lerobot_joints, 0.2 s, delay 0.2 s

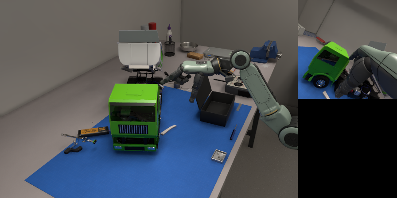R joints 48 28 114 22 -77 -10, 603 -418 226, 48 -17 -86, 76 -41 51, 82, tips 19 -13 148, 19 125 148, 8 52 90, -14 48 80. Torso joints 593. Camera 939 462 720, -21 -84 -49, -97 25 -2
{"j1.pos": 48.1, "j2.pos": 28.0, "j3.pos": 114.1, "j4.pos": 22.3, "j5.pos": -77.4, "j6.pos": -10.4, "grip.pos": 71, "thumb_x.pos": 19.4, "thumb_y.pos": -12.9, "thumb_z.pos": 147.5, "index_x.pos": 19.3, "index_y.pos": 124.8, "index_z.pos": 148.4, "middle_x.pos": 7.5, "middle_y.pos": 52.0, "middle_z.pos": 89.6, "ring_x.pos": -13.5, "ring_y.pos": 48.4, "ring_z.pos": 79.6, "t1.pos": 592.9}

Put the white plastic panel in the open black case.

{"j1.pos": 48.6, "j2.pos": 28.5, "j3.pos": 113.3, "j4.pos": 17.7, "j5.pos": -80.0, "j6.pos": -5.5, "grip.pos": 62, "thumb_x.pos": 19.5, "thumb_y.pos": -4.6, "thumb_z.pos": 148.6, "index_x.pos": 19.3, "index_y.pos": 116.5, "index_z.pos": 149.5, "middle_x.pos": 7.4, "middle_y.pos": 52.2, "middle_z.pos": 89.0, "ring_x.pos": -13.5, "ring_y.pos": 48.2, "ring_z.pos": 79.4, "t1.pos": 592.9}
